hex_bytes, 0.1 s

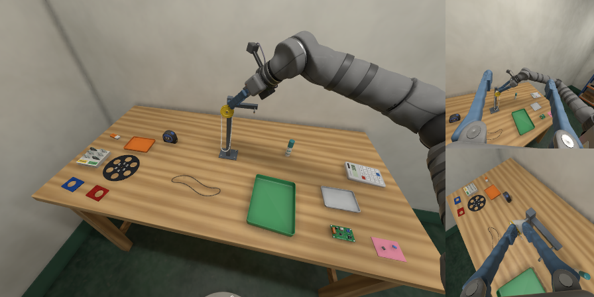R 41 304 555, -51 73 45, 66 0 75, 13. L -139 -37 223, 70 7 71, 71 -2 -70, 124. Camera 631, 0 69 72, 100 0 0

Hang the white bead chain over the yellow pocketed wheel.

7FC7FA781800800800E52800800800800800800000
